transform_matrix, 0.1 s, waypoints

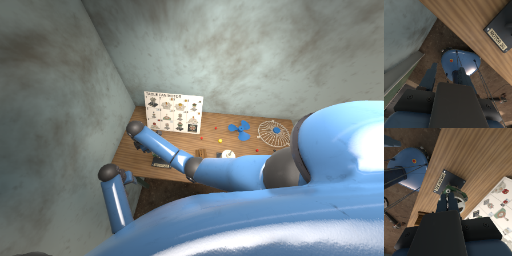R 489 96 1011, 0 0 -100, 98 19 0, 8. L 358 243 948, 0 0 -100, 2 -100 0, 52. Base. Camera 96 -24 1757, 50 -19 -84, -35 -94 0
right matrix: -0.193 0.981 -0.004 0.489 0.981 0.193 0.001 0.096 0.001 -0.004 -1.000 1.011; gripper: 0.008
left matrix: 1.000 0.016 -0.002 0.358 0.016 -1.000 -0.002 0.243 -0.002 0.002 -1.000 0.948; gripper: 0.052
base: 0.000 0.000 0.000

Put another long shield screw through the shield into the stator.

right matrix: -0.182 0.983 -0.002 0.489 0.983 0.182 0.002 0.095 0.002 -0.002 -1.000 1.005; gripper: 0.000
left matrix: 1.000 0.007 -0.003 0.358 0.007 -1.000 -0.005 0.242 -0.003 0.005 -1.000 0.949
base: 0.001 0.000 0.000
